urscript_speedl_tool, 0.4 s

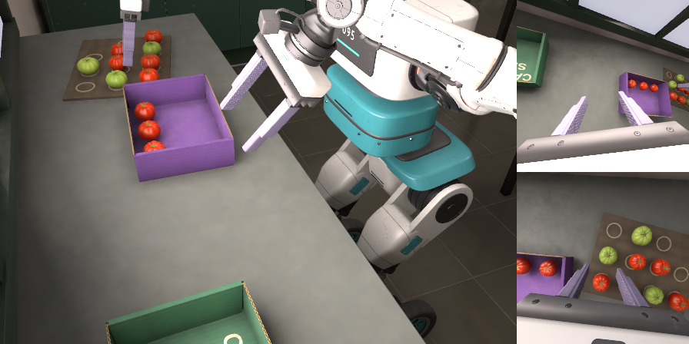R -336 571 1172, -20 98 -5, -23 0 97, 65. L -29 449 671, -55 83 12, -44 -41 80, 75. Base. Camera 673, 0 63 77, 100 0 0

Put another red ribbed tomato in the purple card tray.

speedl(in_tool([0.027, 0.230, 0.020, 0.00, 0.10, 0.06]), a=5) # right
rq_move(126) # right
speedl(in_tool([0.000, 0.000, 0.000, 0.00, 0.00, 0.00]), a=5) # left
rq_move(105) # left
set_base([0.000, 0.000, 0.000])
